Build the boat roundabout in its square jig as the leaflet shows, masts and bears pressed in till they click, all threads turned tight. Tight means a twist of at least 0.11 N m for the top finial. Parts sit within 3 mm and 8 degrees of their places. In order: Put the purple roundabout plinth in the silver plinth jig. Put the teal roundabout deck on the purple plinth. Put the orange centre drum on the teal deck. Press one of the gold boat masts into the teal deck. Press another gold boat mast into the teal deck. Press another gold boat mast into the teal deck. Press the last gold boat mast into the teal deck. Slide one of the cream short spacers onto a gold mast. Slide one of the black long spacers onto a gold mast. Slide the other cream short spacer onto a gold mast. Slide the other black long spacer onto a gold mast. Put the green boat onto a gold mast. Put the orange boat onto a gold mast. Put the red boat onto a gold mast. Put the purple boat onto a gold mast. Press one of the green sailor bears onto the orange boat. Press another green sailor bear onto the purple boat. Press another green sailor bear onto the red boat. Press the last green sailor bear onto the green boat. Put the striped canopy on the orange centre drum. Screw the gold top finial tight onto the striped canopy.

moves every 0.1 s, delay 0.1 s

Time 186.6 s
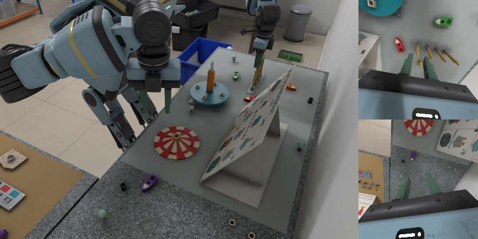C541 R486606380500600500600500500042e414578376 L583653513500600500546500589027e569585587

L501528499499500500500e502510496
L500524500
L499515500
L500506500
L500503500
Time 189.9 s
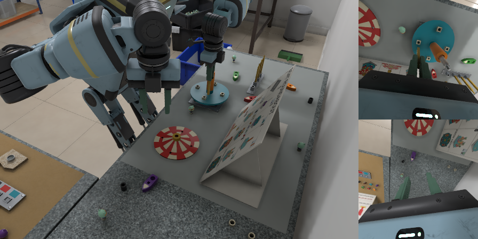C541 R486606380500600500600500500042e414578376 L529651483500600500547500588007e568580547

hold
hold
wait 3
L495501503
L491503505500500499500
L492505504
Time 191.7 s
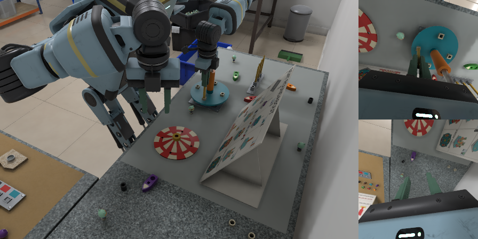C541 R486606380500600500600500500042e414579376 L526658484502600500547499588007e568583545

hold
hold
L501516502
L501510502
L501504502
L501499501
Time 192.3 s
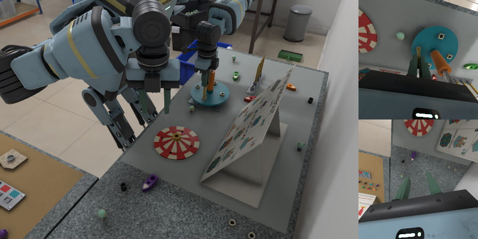C541 R486606380500600500600500500042e414579376 L526658484502600501547499588007e568583544

L501495501
L501495500
L500497500
hold
L500499500
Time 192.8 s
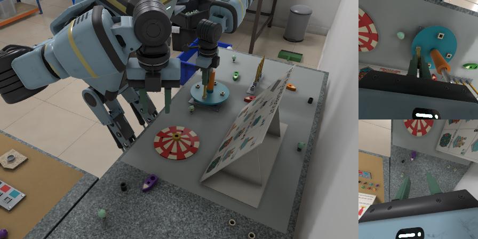C541 R486606380500600500600500500042e414579376 L526656484501600500547500588007e568582546

hold
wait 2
L500502500
L500503500
L500503500
L500501500500499500513
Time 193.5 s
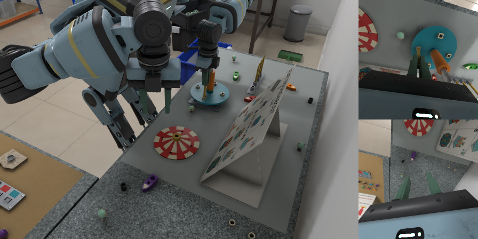C541 R486606380500600500600500500042e414579376 L526657484501600500547500588007e568582546

hold
hold
hold
L500499500
L500492500
L500483500
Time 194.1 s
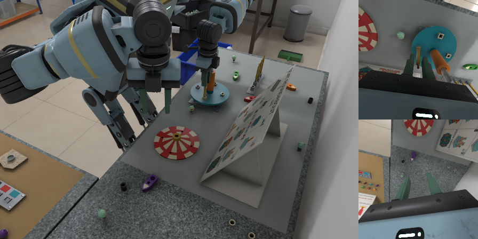C541 R486606380500600500600500500042e414579376 L526657484501600500547500588020e568582546

L500471500
L501460500
L504452502e496471511
L510452506501498500508
L525469515501486500500
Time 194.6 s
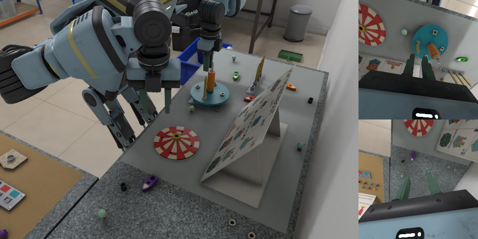C541 R486606380500600500600500500042e414579376 L527637485501600500546500589020e567573549

L539490523500474500500
L546506528500468500500
L546515528500466500500e505509542
L545519527500464500500e502509539
L545518527500464500500e500510536
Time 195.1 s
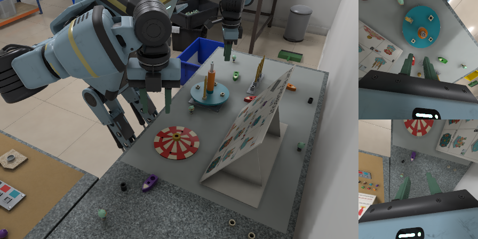C541 R486606380500600500600500500042e414579376 L548635497501600500497500600028e569571569

L545518528500465500500e499513534
L546518528500465500500e498512531
L546519528500465499500e497511527
L545519527500465499500e497512523
L542517525500467499500e497509518
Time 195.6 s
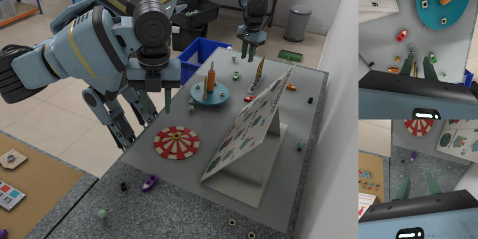C541 R486606380500600500600500500042e414579376 L573645512500600500436500576028e568577587

L538515523500471500500
L529511518500480500500
L519507511500490499500
L509504505500496499500
hold
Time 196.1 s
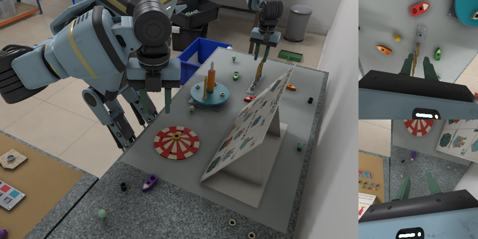C541 R486606380500600500600500500042e414579376 L589652521500600500411500547028e567582594

L500500500
hold
hold
L499508500
L499516500
L499525500500500501500
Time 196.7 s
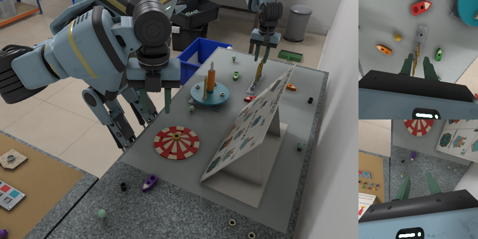C541 R486606380500600500600500500042e414579376 L588654522501600500411501546028e567582594

L500528500
L500524500
L500516500500501500500
L500508500
hold
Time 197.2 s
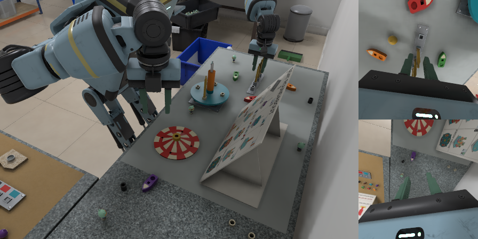C541 R486606380500600500600500500042e414579376 L588665522500600500412500547028e568588593

L500500500
L500500500500500500472
hold
hold
hold
L500499500
